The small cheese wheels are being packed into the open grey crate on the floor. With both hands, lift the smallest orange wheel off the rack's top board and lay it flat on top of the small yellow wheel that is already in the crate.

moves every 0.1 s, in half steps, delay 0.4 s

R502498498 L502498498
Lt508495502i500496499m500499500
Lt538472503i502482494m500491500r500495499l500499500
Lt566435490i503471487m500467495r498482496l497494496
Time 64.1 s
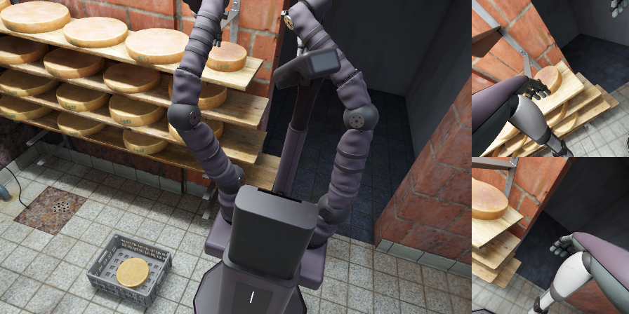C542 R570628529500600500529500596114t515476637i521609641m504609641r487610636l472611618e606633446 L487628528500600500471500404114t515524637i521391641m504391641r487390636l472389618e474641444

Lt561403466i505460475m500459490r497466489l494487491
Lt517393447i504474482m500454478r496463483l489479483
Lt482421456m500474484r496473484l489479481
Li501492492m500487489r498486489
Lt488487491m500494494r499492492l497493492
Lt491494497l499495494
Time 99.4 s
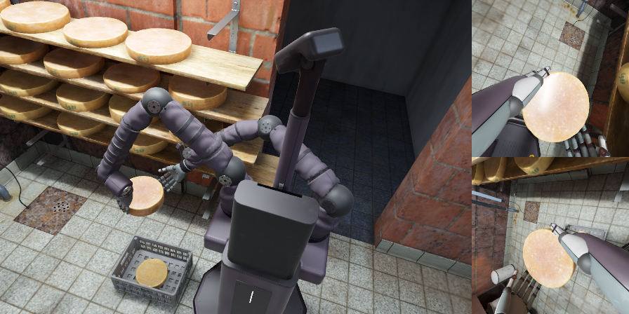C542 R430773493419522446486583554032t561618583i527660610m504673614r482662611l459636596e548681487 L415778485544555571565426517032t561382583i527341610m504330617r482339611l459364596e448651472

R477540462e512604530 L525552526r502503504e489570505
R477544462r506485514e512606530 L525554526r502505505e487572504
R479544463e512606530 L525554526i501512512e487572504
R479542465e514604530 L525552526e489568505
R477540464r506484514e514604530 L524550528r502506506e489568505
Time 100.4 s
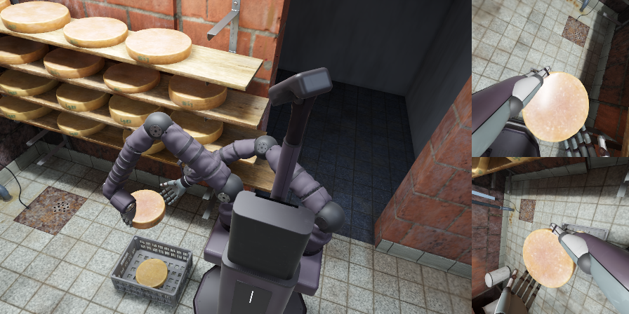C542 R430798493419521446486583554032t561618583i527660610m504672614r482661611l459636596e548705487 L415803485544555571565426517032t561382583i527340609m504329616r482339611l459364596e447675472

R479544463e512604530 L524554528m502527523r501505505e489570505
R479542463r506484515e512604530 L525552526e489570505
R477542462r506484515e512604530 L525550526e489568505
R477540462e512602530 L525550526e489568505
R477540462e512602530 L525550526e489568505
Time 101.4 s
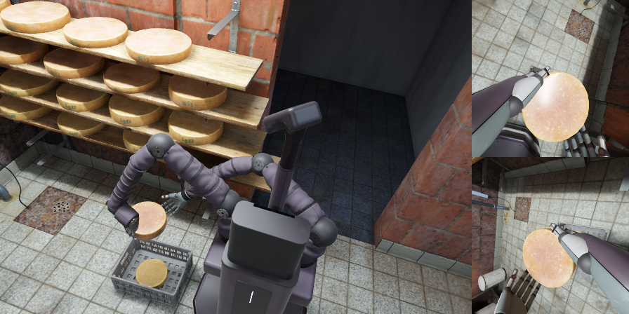C542 R430822493419522446486583554032t561618583i527660610m504672614r482661611l459636596e548729487 L415827485544555571565426517032t561382583i527340609m504329616r482339611l459364596e447699473

R477534462e514596528 L525544526e495562503
R477524464e514590528 L525536526e497556504
R477514462e514578528 L525524526m502526522e493544503
R477504462e514566530 L522512527e491530505
R477496462e514556532
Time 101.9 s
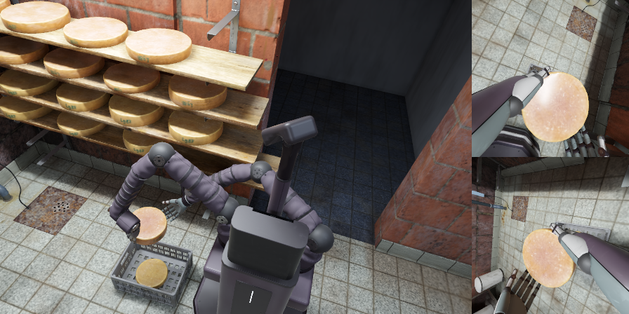C542 R430833493419522446486583554032t561618583i527660610m504672614r482661611l459636596e548741487 L415838485544555571565426517032t561382583i527340610m504330616r482339611l459364596e448710473

Re512552532
Li502513513
L525498526r501504504
hold
Li501514513m502526521
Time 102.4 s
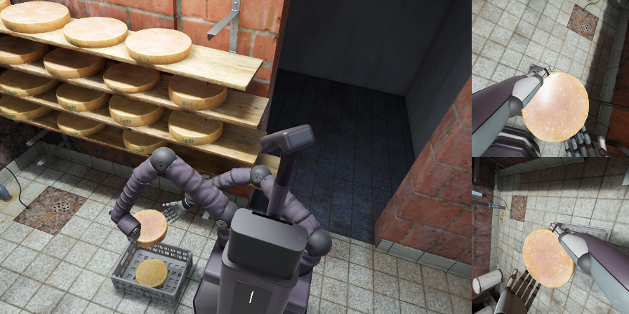C542 R430838493419522446486583554032t561618583i527660610m504672614r482661611l459636596e548746487 L415843485544555571565426517032t561382583i527340610m504330617r482339611l459364596e449717472

hold
R477494464 L524502528
R477500464e514562532 L524510528r500504505e489526505
R477512464e514574532 L524520528m502525521e491538505
R477522462e514584532 L525530526e491548505
R477530462e514592532 L525540526e489556505
R477540462e512600532 L523548525e487566504
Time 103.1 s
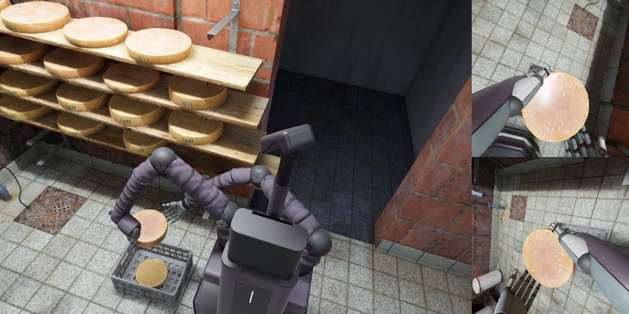C542 R430838493419522446486583554032t561618583i527660610m504672614r482661611l459636596e548747487 L415843485544555571565426517032t561382583i527341610m504330616r482339611l459364596e448717472

R477550464e512610532 L522558527r500504504e483574506
R477554462e511612534 L522562527e483576506
R477550464e513610534 L524560528e483574506
R477542464r506484514e514604532 L524552528m501524521e487568504
R477538464e514600530 L525548526i501513513e489566505
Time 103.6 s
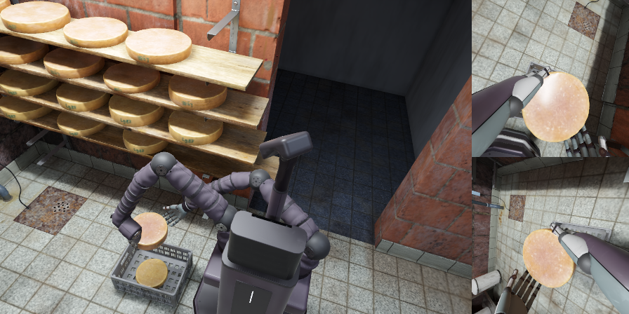C542 R430845493419522446486583554032t561618583i527660610m504672614r482661611l459636596e548754487 L415850485544555571565426517032t561382583i527341610m504330617r482339611l459364596e448724472

R477538464e514600530 L525548526e491566505
R477540464e514602530 L525550526r500504504e489568505
R477542464r506483515e514604530 L523552525m502525522e489568505
R477544464e514604530 L523554525i501514514e489570505
R477546464e514606530 L523556525e489570505
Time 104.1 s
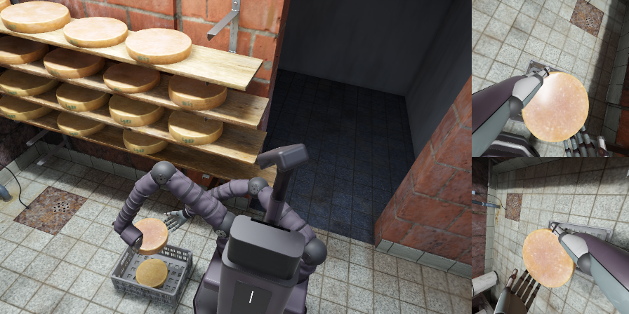C542 R430859493419521446486583554032t561618583i527660610m504672614r482661611l459636596e548769487 L415864485544555571565426516032t561382583i527340609m504329616r482339611l459364596e447739473

R477546464r506484515e514606530 L524556528i501515514r501504505e489570505
R477542464e514602530 L524552528e491568505
R477540464e514602530 L525552526e491568505
R477542464r507483516e514602530 L525552526e491568505
R477542462e514604530 L523552525e489570505
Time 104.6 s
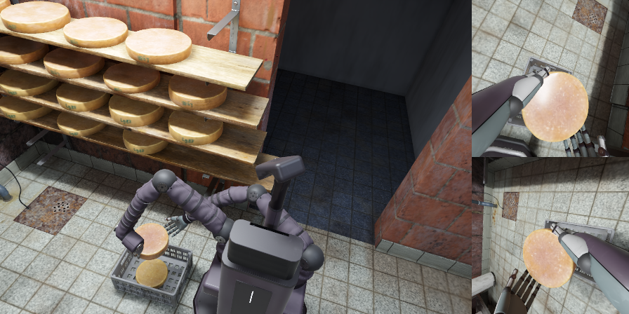C542 R430870493419521446486583554032t561618583i527660610m504672614r482661611l459636596e548779487 L415875485544555571565426516033t561382583i527340609m504329616r482339610l459364596e447749473

R477542464e514604530 L522552527e489568505
R477542464r506484516e514602530 L522552527e489568505
R477542464e512604530 L524554528e489568505
R477544464e512604530 L525554526i501515514m502525521e489570505
R477544464r507484515e514604530 L525554526e489570505
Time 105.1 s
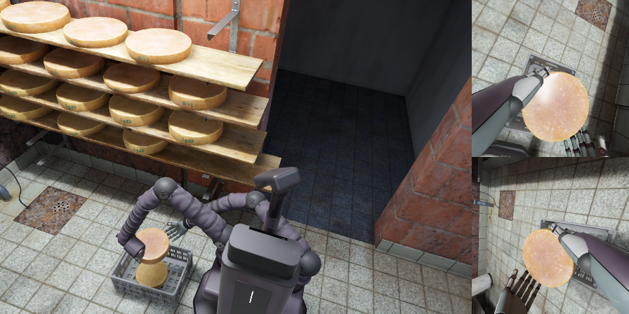C542 R430882493419521446486583554032t561618583i527660610m504672614r482661611l459636596e548791487 L415887485544555571565426517032t561382583i527340610m504329616r482339611l459364596e447761473

R477544464e514604530 L525554526e489570505
R477544464e514604532 L524554528r500504505e489570505
R475542464r506485514e514604532 L524552528e489568505
R475538464e514600530 L523548525e491566505
R475532464r507484514e516596531 L523542525m502524520r500503503e495560503
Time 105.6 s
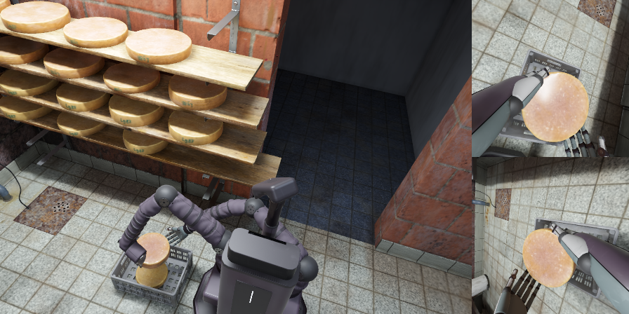C542 R430895493419521446486583554032t561618583i527660610m504672614r482661611l459636596e547805487 L415900485544555571565426517032t561382583i527341610m504330617r482339611l459364596e447775473

R477524462r507484515e516588529 L523534525i501514514e497554504
R477514464e516576531 L524522528e495542503
Re514562530 L524512528r500504504
hold
hold
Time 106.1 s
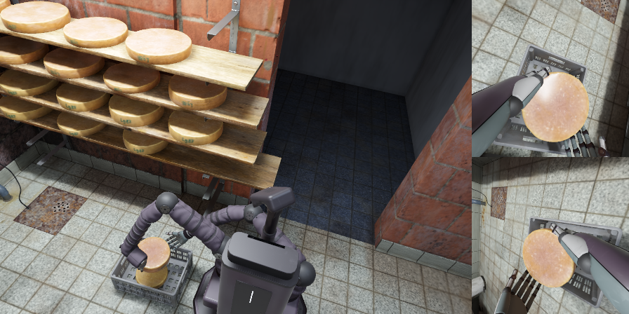C542 R430906493419522446486583554032t561618583i527660610m504672614r482661611l459636596e547814487 L415910485544555571565426517032t561382583i527341610m504330617r482339611l459364596e448784473

hold
Lr501504505
hold
hold
R473494462 L518504527509510493500i501515514r500504504
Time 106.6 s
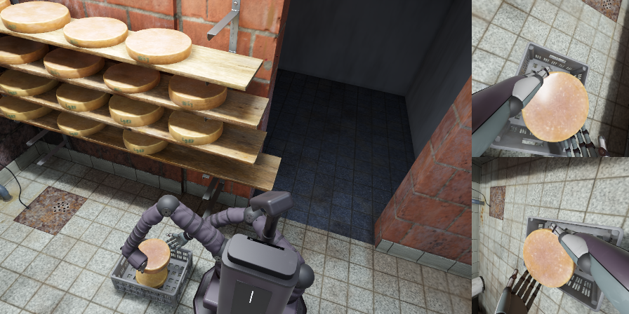C542 R430909493419521446486583554032t561618583i527660610m504672614r482661611l459636596e548817487 L415914485544555571565426517032t561382583i527340609m504329616r482339611l459364596e448788473

R469500459489490519500 L516512529
R466510459 L514524530507510495500i501516514
R463520460489492519500r506483515 L514534530507510497500
R463532460 L514548530507512497500
R465546461490492517500 L514562530507512495500i501516515
R465560461 L514576532509510495500
R465572461490490517500 L514586532509510495500i501517516m502523520
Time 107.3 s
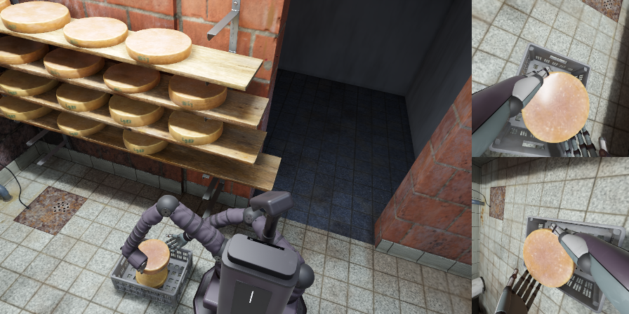C542 R429911492418521447486583554032t561618583i527660610m504673614r482661611l459636596e546820487 L414917485543557570566427518032t561382583i527341609m504330616r482339611l459364596e447790473

R467578463r506483516 L516590531
R471578463489490519500 L520588529
R473570464 L522582529i501517516
R477562464m503469526r506483516 L524572530
R477550464 L524560528m502523520
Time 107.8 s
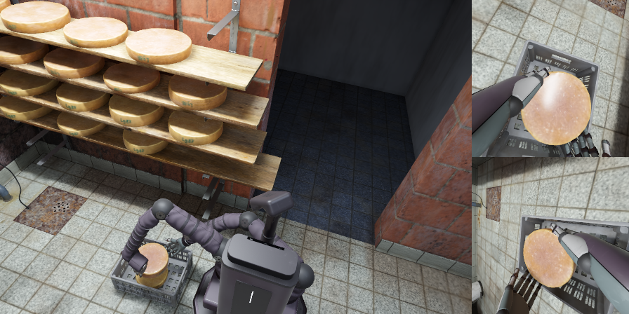C542 R426923492417521449487583555032t561618583i527660610m504672614r482661611l459636596e543829486 L412930486543560568569430519032t561382583i527340609m504330617r482339611l459364596e441799474

R477542464 L524552528m502522520
R477532464 L524542530i501517517
R477524464 L524536530
R477516464 L524528528
R475508462 L524520528i501517516r501503503
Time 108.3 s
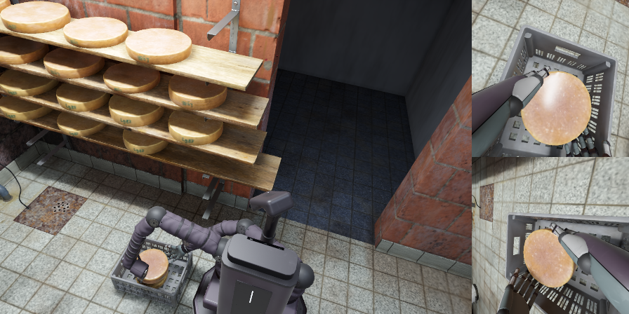C542 R426939492416520450487583555032t561618583i527659610m504673614r482661611l459636596e541845487 L411947486543560567569430519032t561382583i527340609m504330617r482339611l459364596e433813474

R475504460m502470525 L526516528i500517516
R477500460488486516500 Li499515514m500520518
Rm500471524r503485514 Li498515514m499520517
Rm499472523r502486513 Li497515514
Rm498472523r501487513 Li496515514m498519516r499501501
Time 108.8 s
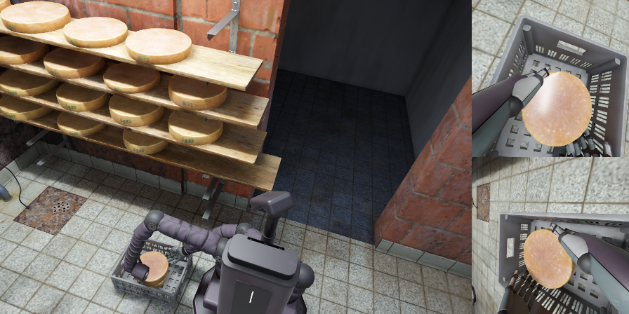C542 R426946492416520450487582555032t561618583i527660610m506671616r484660612l459636596e541852486 L411953486542561567570431519031t561382583i529341610m506331618r482340612l459364596e431818473

Rr500487512 Li495515514m498518515
Rm497473522r500488512 Li495515513m497517515
R482498457r500487512 L525506526512508486500i495515513m497517514
R486500460486488514500m497473522r499488511 L521506521i495515513m497516514r499500501
R491502464488488512500 L516506518510506487500i495515514
R496502469488490510500 L508506513507504491500i495515514r500499499
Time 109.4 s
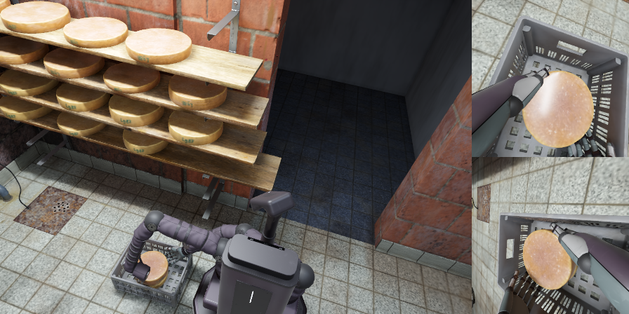C542 R425947493416521450487582556031t561618583i527659610m506670617r484659613l459636596e540852485 L411954486541563567572433519030t561382583i529341611m506332619r482341613l459364596e431819473

R503502476489492508500m497475521r499490509 L505506509505502493500i495515514
R507502483489494506500r499492508 L501504506505502493500r501498498
R510500489491496505500m497478517r499493507 L499502504505502495500m499510509
R513500496493496505500m497479516r499497503 L498502502503502494500i496509508
R512496498493496505500m497484513r499501499 L498498502
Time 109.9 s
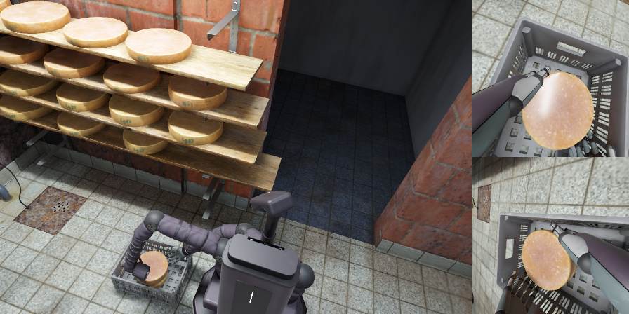C542 R427947493416522450487581557030t561618583i527660610m505667621r483655617l459636596e541851486 L409954486540564566572434520027t561382583i527345614m504335622r481340612l459364596e431819473

R508490497m498488510r500504496 L500492502503502494500m501502502r500500499
R505478497m500491507r500507493 L502482502i498504504m501500500
R501462496m501493506r500508492 L502468502i498503503m502498499r500500499
R501446496m502494504r500506493 L502450500i500502502m502497498
R500430498m503496503 L500434500i501501501m502498498
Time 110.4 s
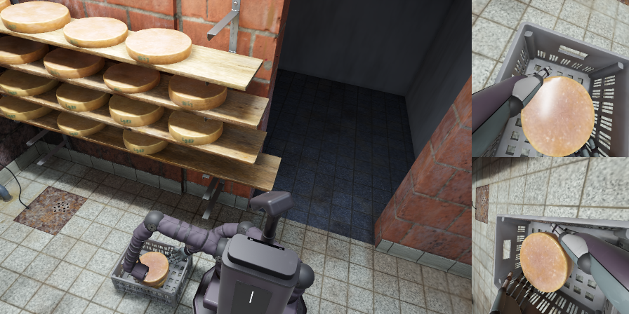C542 R429948494416522450488582556026t561618583i527660610m502659628r482652621l459636596e543851488 L408954485539564566572434521022t561382583i525350619m502340627r482338611l459364596e431819473

R502416500m503497502 L496418497i502499499m501497497
R506402503m503500500r500501499 L495404495i502493493m500497497
R511396508m501509492 L495396493502500498500i502492492m500495494
R513394510500498500500m500512489 L495392491503500496500i502493492m500496495
R513402510502496500500m499511489 L497398492505500495500
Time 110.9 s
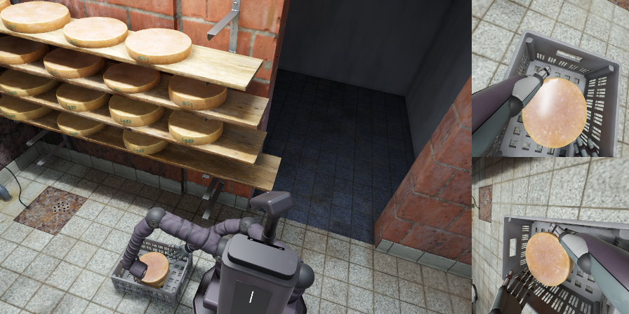C542 R430938494416520449486583555025t561618583i527659610m503657630r482660612l459636596e545845490 L408945485540563567571433520024t561382583i524351620m505336623r482339610l459364596e433813474

R515414510 L501410490505500495500
R516432512502494498500 L505426491507498493500i500499499
R518448513500494498500 L511442492507498493500
R515466510500494498500 L511460494507498493500
R509482505
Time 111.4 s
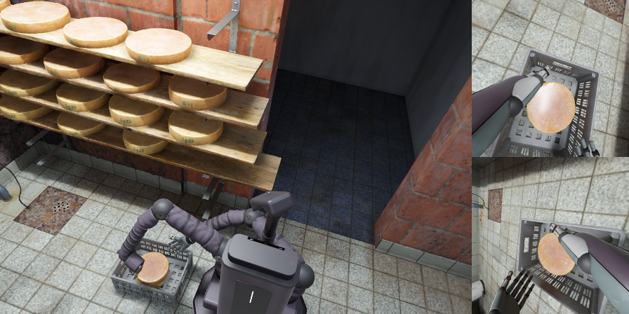C542 R432918495417520448485582555031t561618583i527659610m504669618r481661611l459636596e548826491 L407924484541561568570431519031t561382583i527342610m505330617r482339610l459364596e441797474

hold
hold
hold
hold
hold
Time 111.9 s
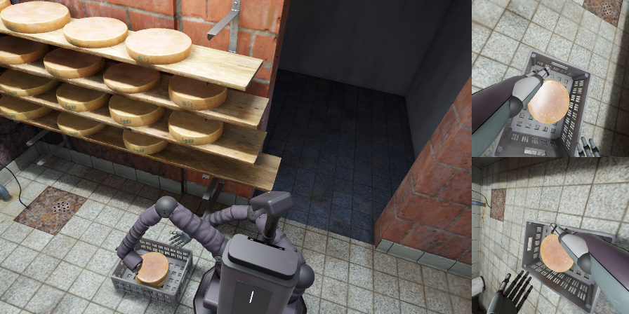C542 R435909497419521446485582555032t561618583i527659610m504671616r481661611l459636596e552818491 L408914482543556571567428517032t561382583i527341610m505330617r482339610l459364596e446790473

R500498500 L500498502
R500498502
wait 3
R500496500496504499500
R502494502492508497500
R501490504486512496500
R503488507481516493500
